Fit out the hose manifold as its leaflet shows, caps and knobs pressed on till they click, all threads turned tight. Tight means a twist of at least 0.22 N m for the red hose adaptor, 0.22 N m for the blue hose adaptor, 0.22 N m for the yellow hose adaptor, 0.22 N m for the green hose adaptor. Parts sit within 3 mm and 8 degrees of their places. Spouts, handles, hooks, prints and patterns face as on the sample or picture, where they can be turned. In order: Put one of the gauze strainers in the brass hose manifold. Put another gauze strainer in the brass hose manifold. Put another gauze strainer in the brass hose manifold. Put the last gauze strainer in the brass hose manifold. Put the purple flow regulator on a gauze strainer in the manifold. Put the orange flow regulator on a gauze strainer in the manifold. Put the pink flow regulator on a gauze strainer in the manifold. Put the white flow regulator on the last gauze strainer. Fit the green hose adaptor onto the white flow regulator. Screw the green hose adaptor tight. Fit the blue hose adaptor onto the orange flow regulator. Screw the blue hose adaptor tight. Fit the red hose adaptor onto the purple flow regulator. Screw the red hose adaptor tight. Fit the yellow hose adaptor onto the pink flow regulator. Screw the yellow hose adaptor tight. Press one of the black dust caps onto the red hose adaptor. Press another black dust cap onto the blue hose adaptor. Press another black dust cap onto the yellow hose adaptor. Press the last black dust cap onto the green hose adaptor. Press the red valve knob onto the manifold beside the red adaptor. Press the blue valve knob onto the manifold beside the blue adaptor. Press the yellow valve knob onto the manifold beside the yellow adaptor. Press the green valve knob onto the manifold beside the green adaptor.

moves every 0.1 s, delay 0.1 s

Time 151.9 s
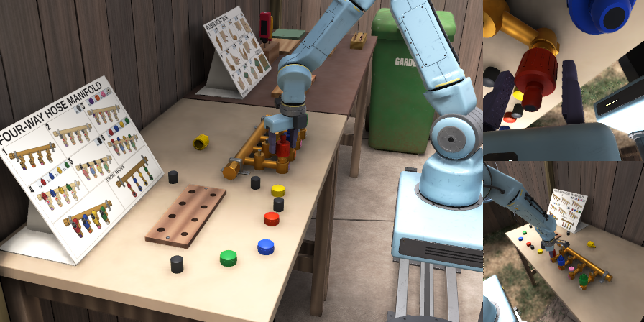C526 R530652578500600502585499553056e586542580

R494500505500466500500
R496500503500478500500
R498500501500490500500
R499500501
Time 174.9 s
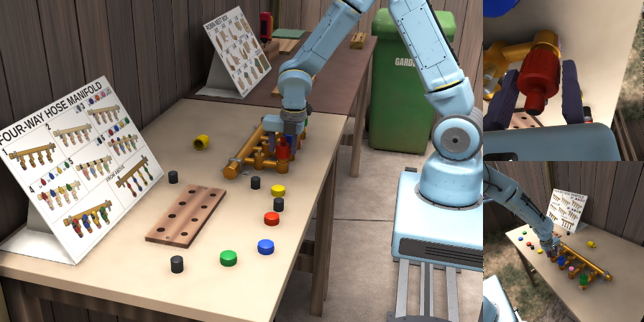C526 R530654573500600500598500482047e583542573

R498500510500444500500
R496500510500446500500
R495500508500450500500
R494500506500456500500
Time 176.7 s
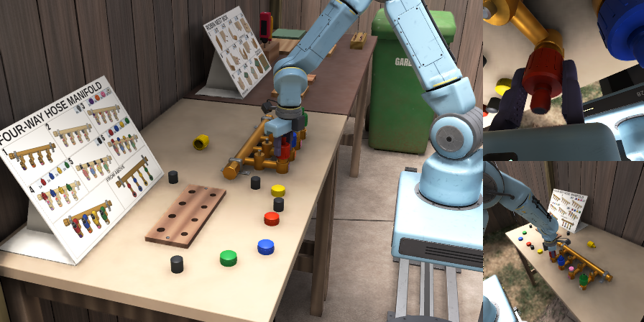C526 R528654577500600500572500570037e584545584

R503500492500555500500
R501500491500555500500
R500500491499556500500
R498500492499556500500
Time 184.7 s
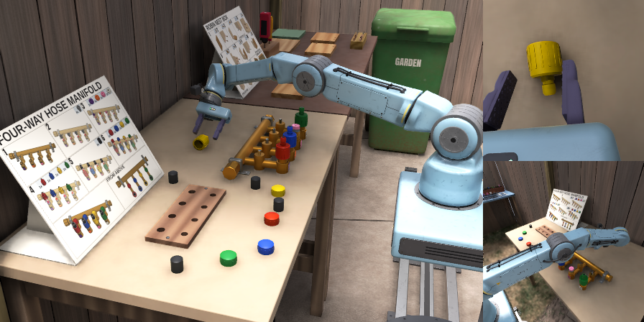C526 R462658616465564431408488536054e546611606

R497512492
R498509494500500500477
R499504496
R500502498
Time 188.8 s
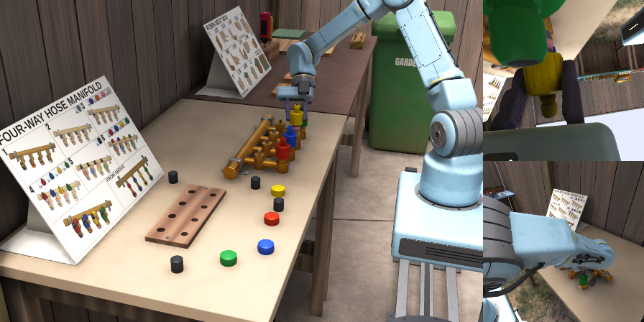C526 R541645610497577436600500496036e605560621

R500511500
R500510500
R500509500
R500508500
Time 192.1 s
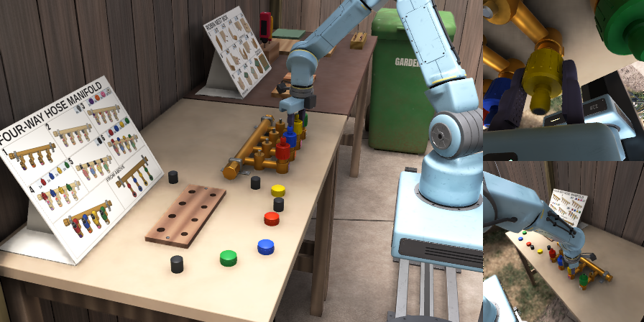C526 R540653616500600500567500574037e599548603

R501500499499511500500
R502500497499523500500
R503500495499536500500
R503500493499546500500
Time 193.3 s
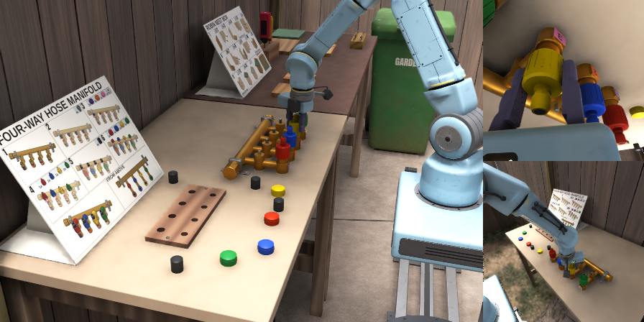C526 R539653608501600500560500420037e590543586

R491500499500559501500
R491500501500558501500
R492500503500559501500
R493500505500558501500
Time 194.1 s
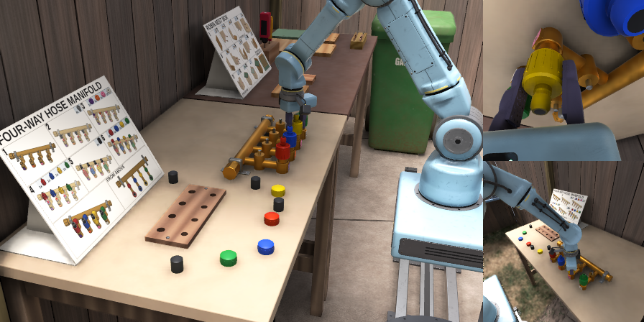C526 R532653610500600499415500447037e578546574

R502500510501558501500
R504500510501558501500
R506500509501558500500
R507499508501558500500
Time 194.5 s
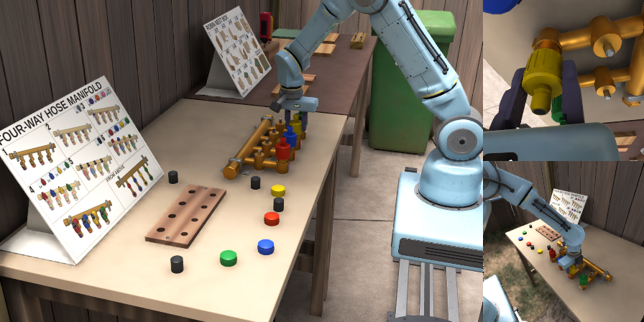C526 R532653614500600499410501543037e572548569

R509499507501558500500
R510499505502557500500
R511499503502558500500
R511499501502558500500
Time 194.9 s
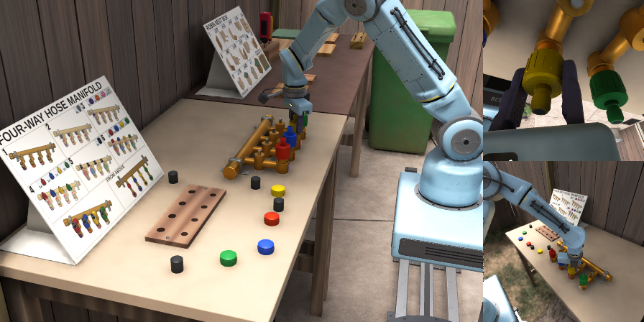C526 R535653616500600499475501597037e567551563

R510499499502555500500e489507481
R509499498502551500500
R508499498502541500500
R506499498502530500510
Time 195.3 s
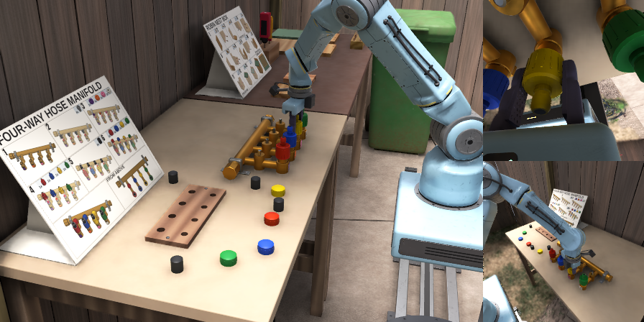C526 R538653616500600499555501584037e562554555

R504499500501517500500
R502500500501506500500
R500501499501501499500
R500500499
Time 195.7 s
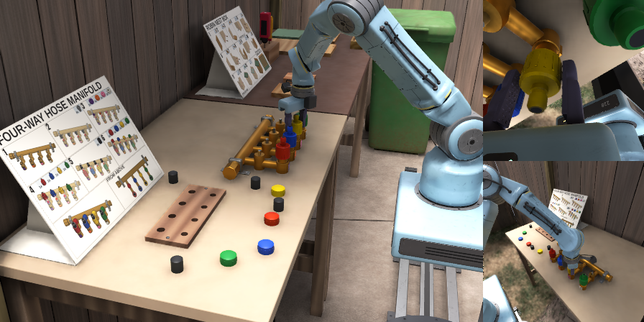C526 R540653615499600499577501564047e559556552

R500500502500492500500
R500500506500481500500
R498500506500468500500
R494501505500457499500
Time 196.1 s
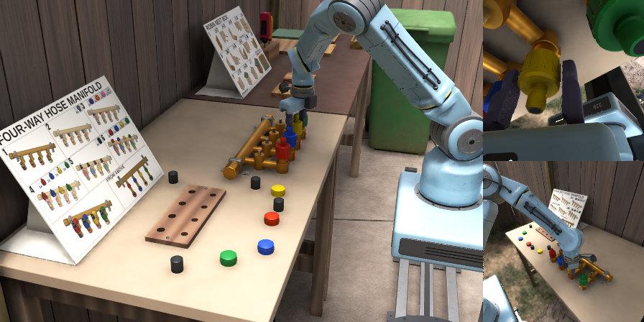C526 R540653616500600500568500573047e560555553

R491500504500449499500
R489500502499444499500
R489500500499443499500
R488500498500442500500
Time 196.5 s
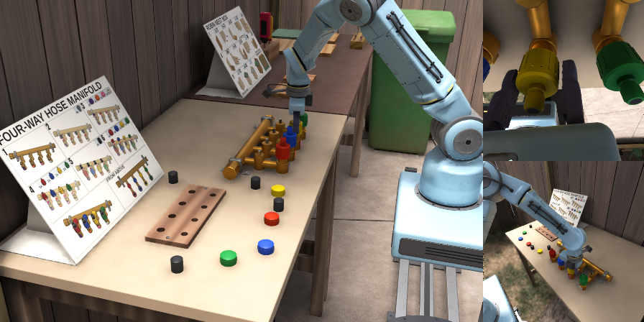C526 R537653618500600500501500600047e565552561

R489500494499442500500
R491500493499441499500
R493500491500442499500
R494500489500442500500
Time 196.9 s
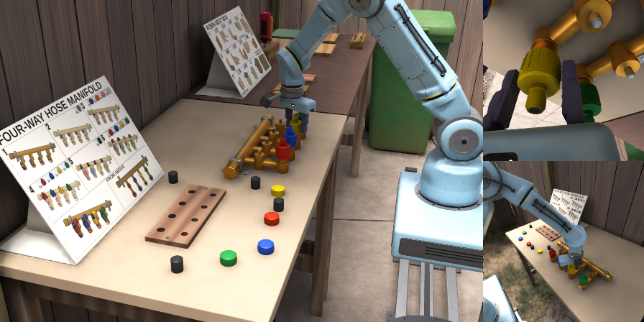C526 R532653616500600500423501564047e570549568

R497500488500442500500
R500500489500442500500
R502500489500442499500
R505500490500441499500
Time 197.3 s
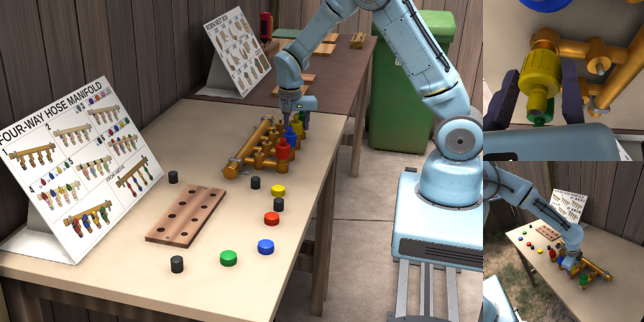C526 R531653611500600500402500481047e576546573

R507500491500442500500
R509500492500442500500
R510500494500442500500
R511500497500443499500
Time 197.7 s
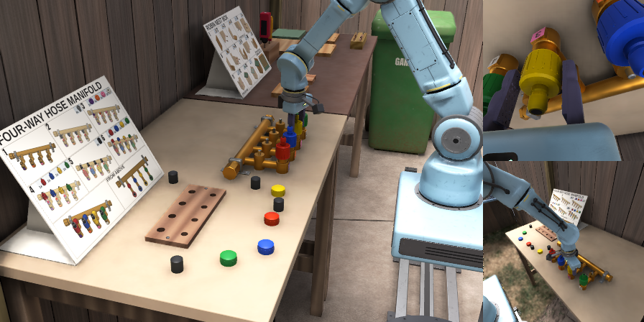C526 R534653607500600500453500412047e582544578

R511499500500443500500
R510500502500443500500
R510500504500444500500
R509500506500445500500
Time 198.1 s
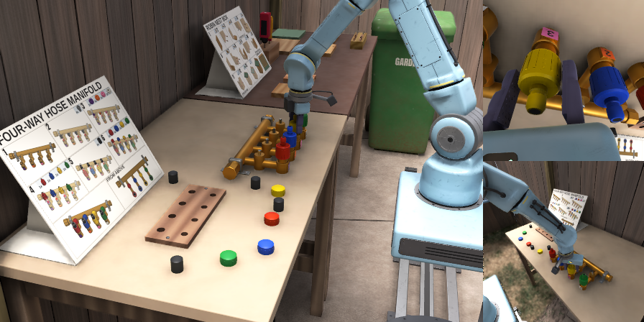C526 R538653607500600500527500404047e589543584

R508500508500445500500
R506501509500445500500
R503500510500445500500
R501500511500446500500
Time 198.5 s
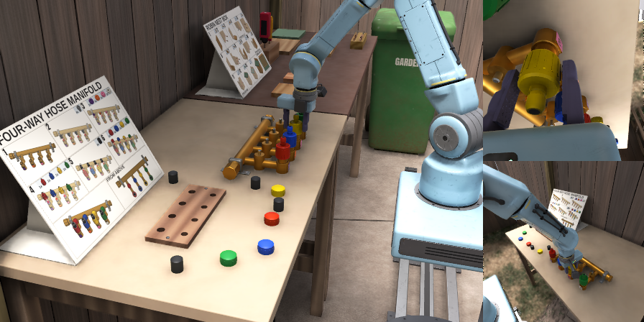C526 R542653610500600500590500457047e594543592

R499500511500447500500
R497500510500449500500
R496500507500455500500
R495501504500465500500
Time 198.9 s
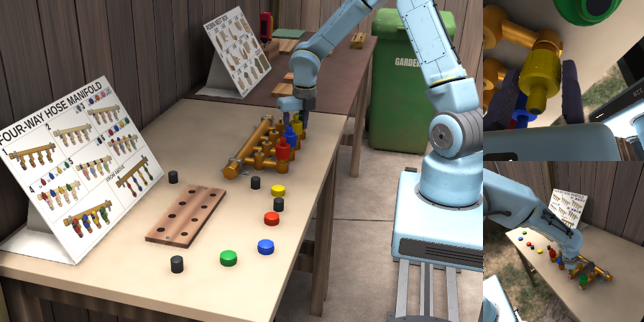C526 R541653615500600500590500544047e598546600

R495500502500478501482
R497500500500490500500
R499500499
R499500499500500500500
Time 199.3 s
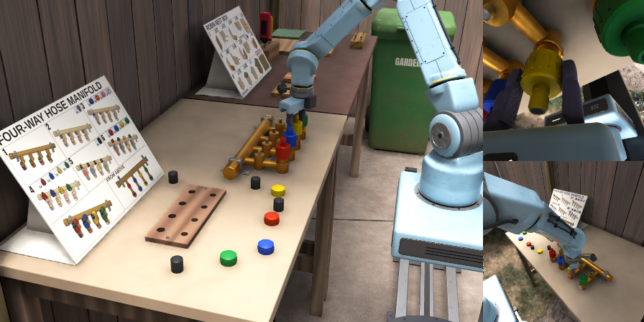C526 R540653616500600500568500573043e599548604

hold
hold
hold
hold
R501500498500511500500
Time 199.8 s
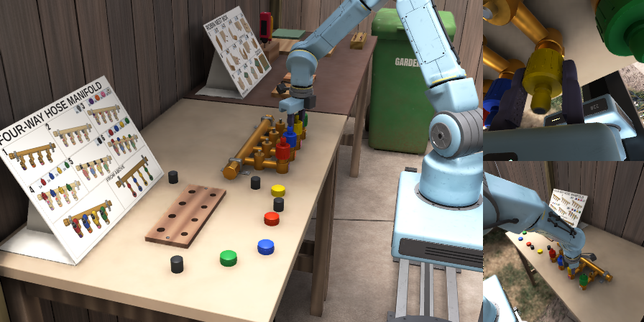C526 R540653616500600500567500574037e599548604

R503500497500523500500
R503500495500535500500
R503500493500545500500
R502500492500551500500
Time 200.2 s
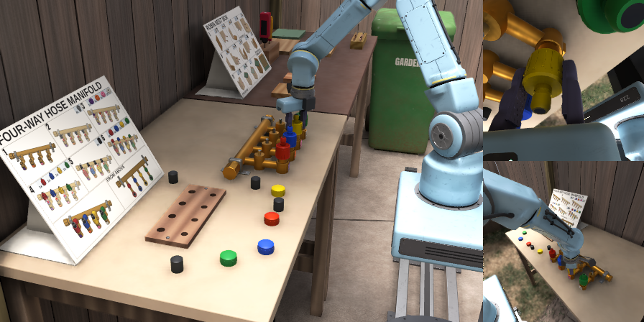C526 R540653615500600500587500549037e598547601

R501500491499554500500
R499500491499556500500
R497500492500556500500
R495500493500555500500
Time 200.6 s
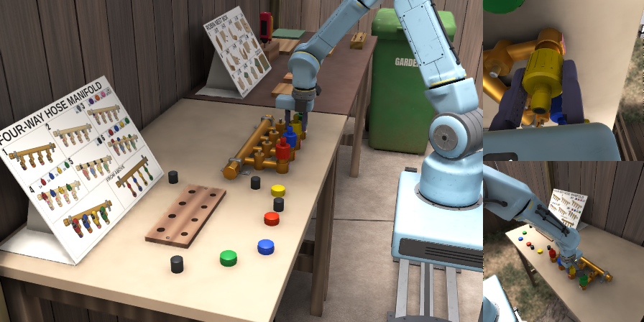C526 R541653611500600500596500471037e594544592

R494500494500556500500
R492501495500557501500
R491501497500558501500
R491501499500557501500
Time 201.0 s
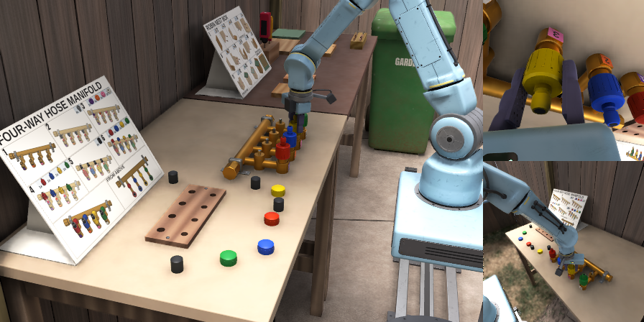C526 R538653608500600500541500409037e588543585

R491501501500558501500
R492501503500558501500
R492501505500558501500
R494501507500559501500
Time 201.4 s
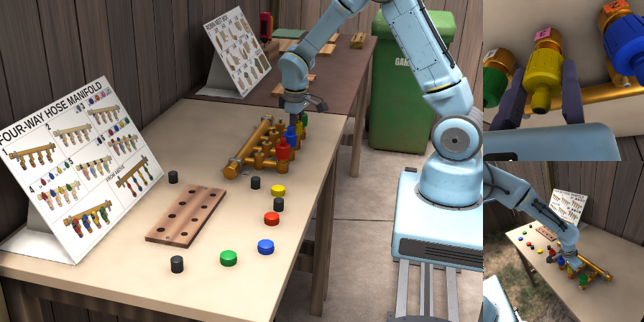C526 R534653608501600500447500415037e582544579

R495501509500559501500
R497501510500559501500
R499501510501559501500
R502501510501558501500
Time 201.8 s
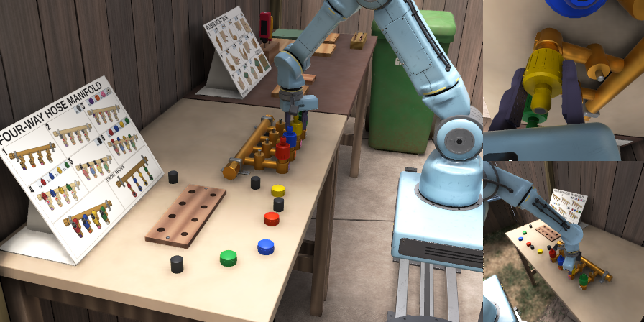C526 R532653611501600499403500477037e576546573

R504500510501558501500
R506500510501559501500
R508500509501559501490
R509500507501557501500
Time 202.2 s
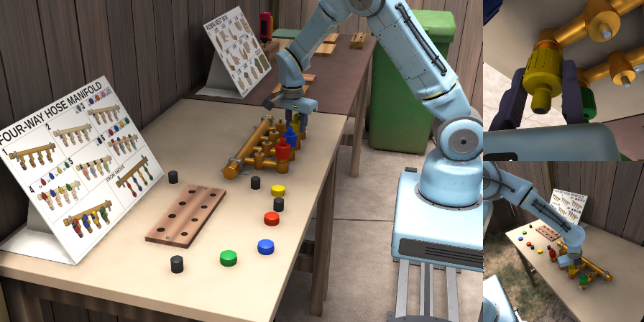C526 R533653615500600499428501570037e570549568

R510500505501558501500
R511500503501558500500
R511500501502558500500
R511500499502555500500e490507481
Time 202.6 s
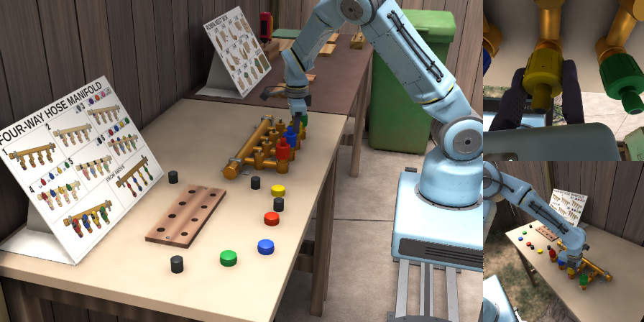C526 R536654616500600499508501600037e565552561

R510500498502550500500
R508500498502541500500
R506500498502529500510
R504499499501517500500
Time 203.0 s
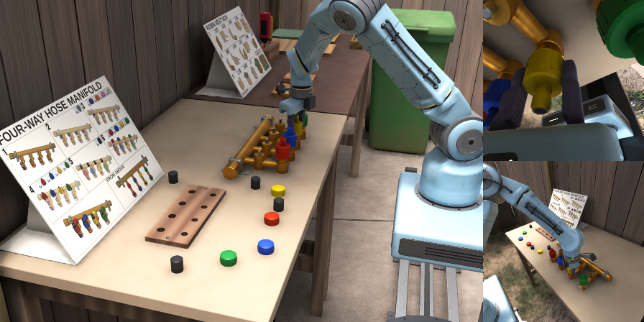C526 R539654615500600499570501572037e561555554

R503499500501507499500
R501501500
hold
R500501502500492500500
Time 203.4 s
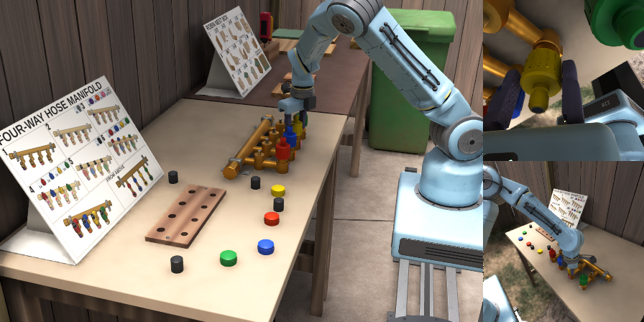C526 R540654615500600500577500563047e559556551

R500500505500481500500
R498500507500468500500
R494500505500457500500
R491500504500449499500
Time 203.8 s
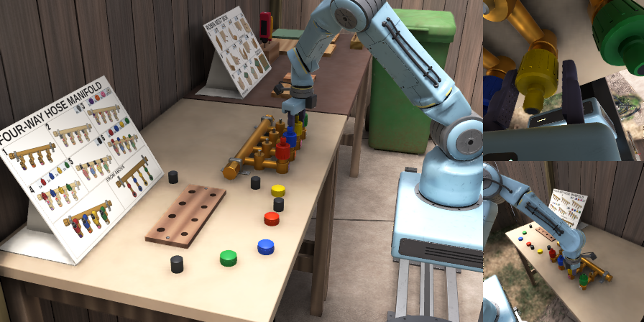C526 R539654617500600500550500587047e561554555

R489500502500444499500
R488500500499442499500
R489500498499442500500
R490500495500442500500
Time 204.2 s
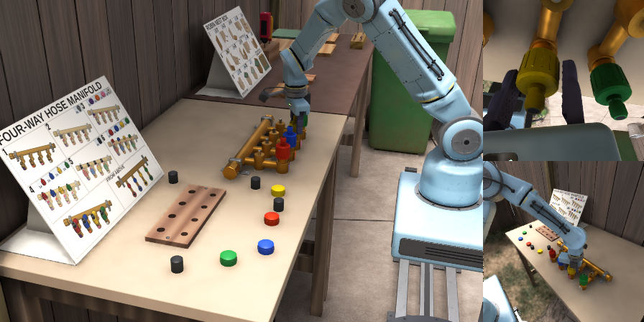C526 R535654618500600500468500595047e566551564

R491500493500442500500
R492500490500442499500
R494500490500442499500
R497500488500441500500
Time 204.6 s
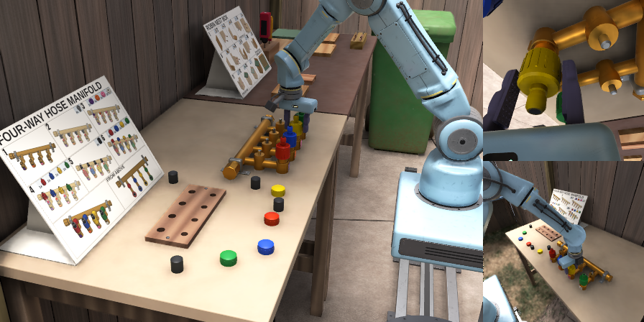C526 R531654614500600500406500535047e571548570

R500500489500443500500
R503500489500442499500
R505500489500442499500
R507500491500442499500
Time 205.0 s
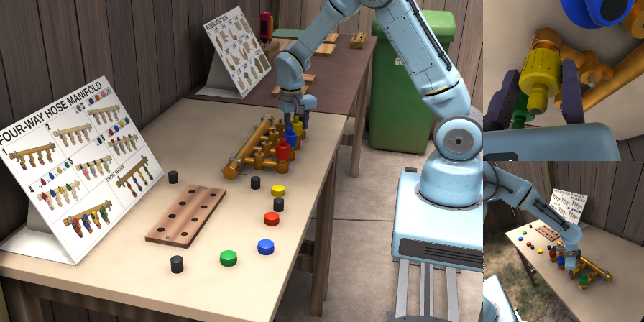C526 R532654609500600500413500450047e577546575

R508500492500442500500
R510500494500442500500
R511500497500442500500
R511500500500442500500
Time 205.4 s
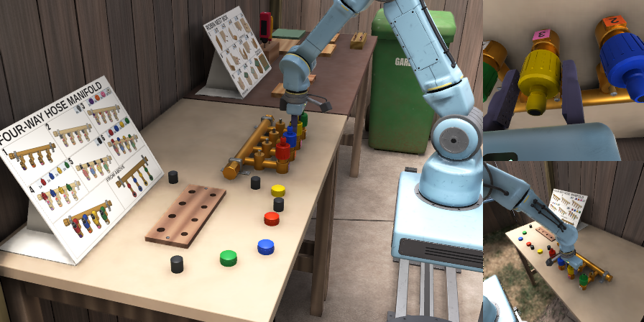C526 R535654607500600500473500404047e584544580

R511500502500442499500
R510500504500443500500
R509500506500443500500
R508500508500445500500
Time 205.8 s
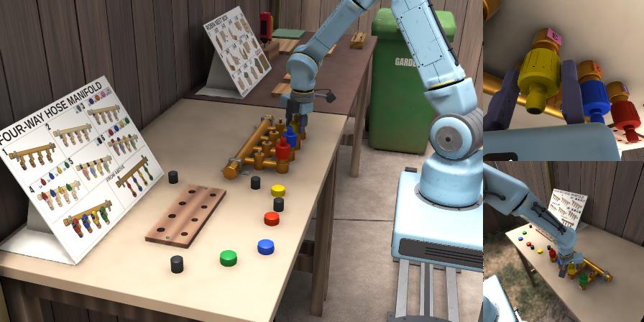C526 R540654608500600500566500424047e590543586

R506500510500445500500
R503500511500445500500
R501500511500445500500
R499501510500447500500
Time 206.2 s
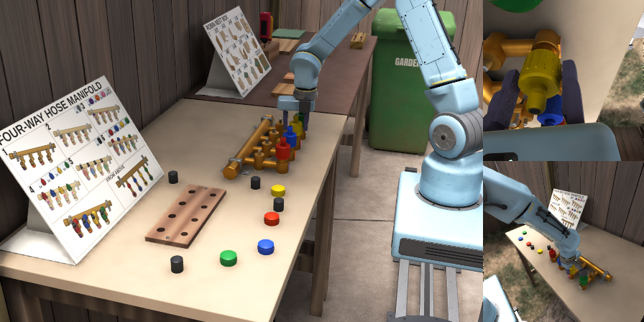C526 R542654612500600500600500498047e596544594

R497500510500449500500
R495500507500455500500
R495500504500466500500
R495500501500479501482
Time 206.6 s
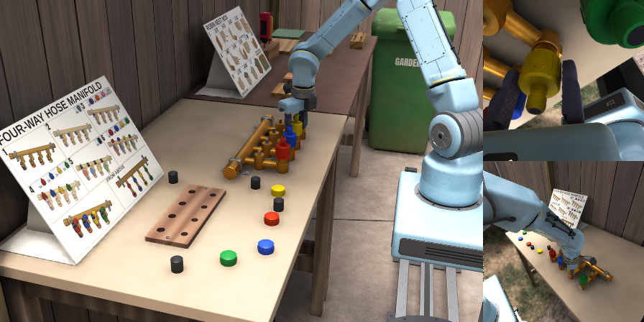C526 R541654616500600500576500565047e599548602

hold
R499500499500498500500
hold
hold
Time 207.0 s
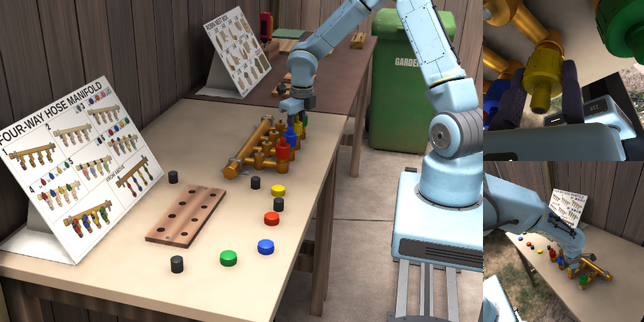C526 R540654616500600500567500574037e599549604

hold
hold
R501500498500511500500
R503500497500523500500
R503501495500535500500
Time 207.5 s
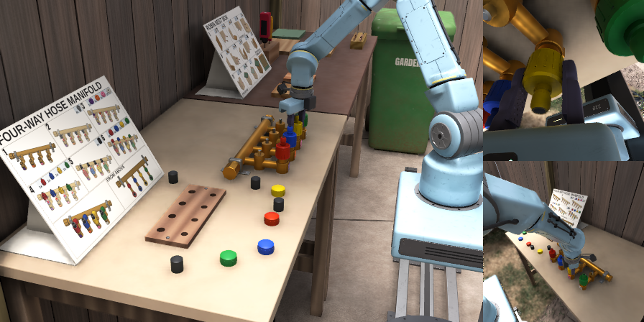C526 R540654616500600500572500569037e599548604

R503501493499546500500
R502501492499552500500
R501501491499554500500
R499501491499555500500
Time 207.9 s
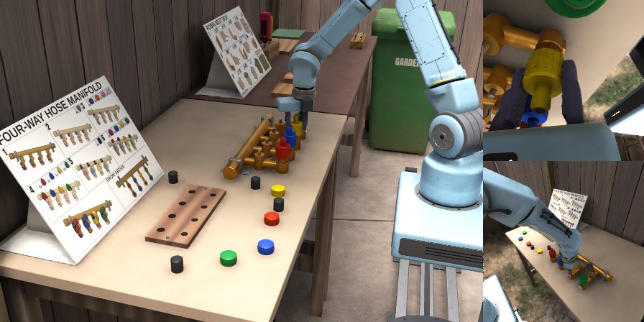C526 R541654613500600500599500512037e596545597

R497501491499556500500
R495501492499556500500
R494501494499555500500
R493501495499557500500
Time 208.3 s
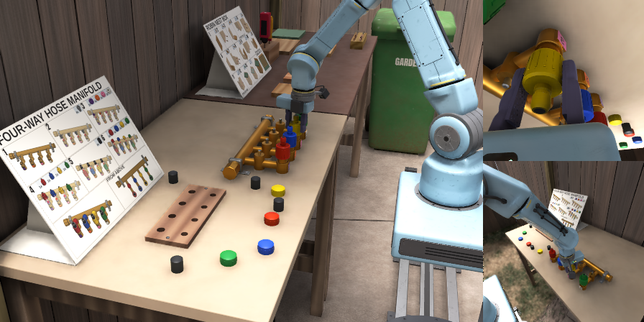C526 R540654609500600500576500435037e591543589

R492501497499558501500
R491501499499558501500
R491501501499558500500
R491501503500559500500
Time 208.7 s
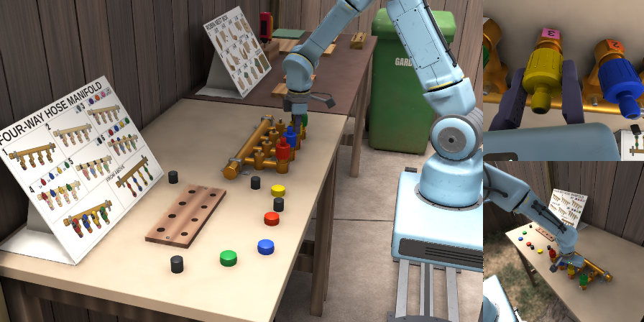C526 R537654608500600500510500401037e585544582

R492501505500559501500
R494501507500558501500
R495501509500559501500
R497501510500559501500
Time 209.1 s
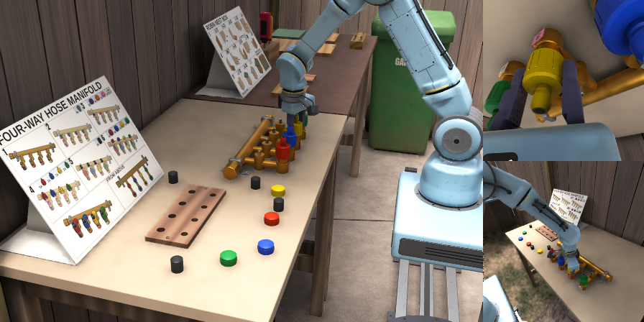C526 R533654609501600500422501437037e579545576

R499501510500559501500
R502501510500559501500
R504501510501558501500
R506500509501558501500
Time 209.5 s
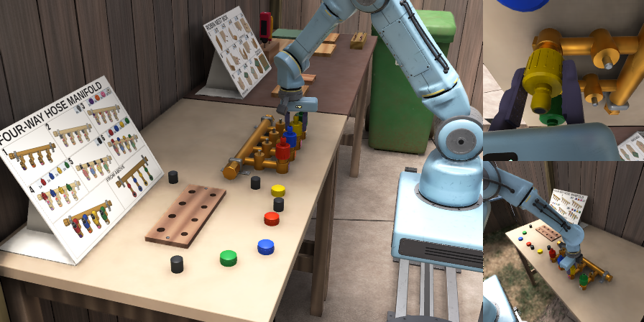C526 R532654613501600499402501522037e573548571

R508500508501558501500
R509500507501558501500
R510500505502558501500
R511500503502558501500e490505484
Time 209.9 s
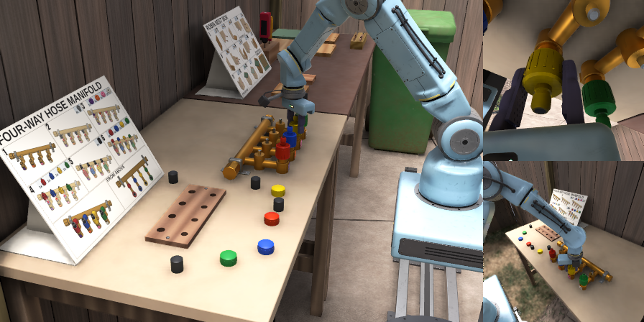C526 R534654616501600499455501589037e568550565

R511500501502558500500e490506483
R511500499502555500500e488508480
R510500498502551500500
R508500498502541500500
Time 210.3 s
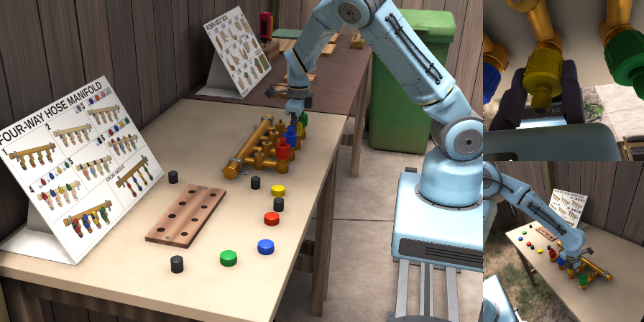C526 R538654616500600499539501592037e563553558

R506500498502529500510
R504500499501517499500
R503500500501507499500
hold
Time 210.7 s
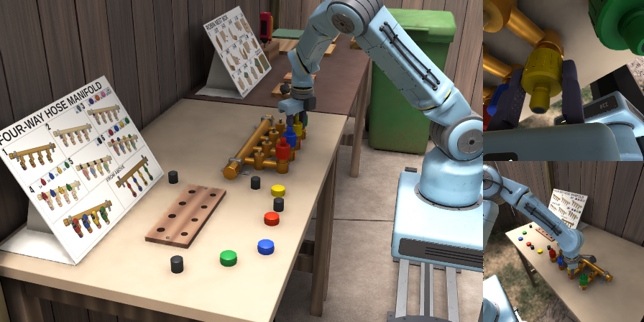C526 R540654615500600499577501564043e559556552

R500500500
R500500503500492500500
R500500505500481500500
R498500506500468500500
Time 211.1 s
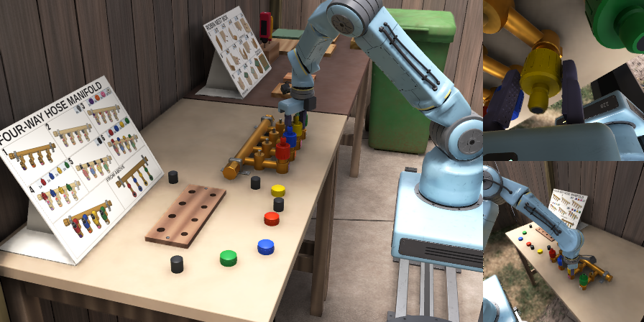C526 R540654615500600500574500567047e559556552

R494500505500457499500
R491500504500450499500
R489500502499445499500
R489500500499442499500
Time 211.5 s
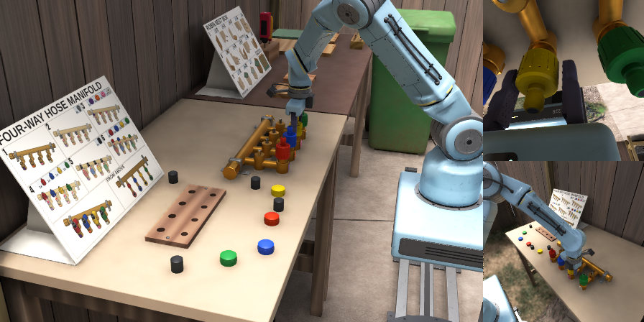C526 R538654618500600500523500597047e564553559

R488500498500441500500
R489500495500442500500
R491500493499443499500
R493500491500442499500
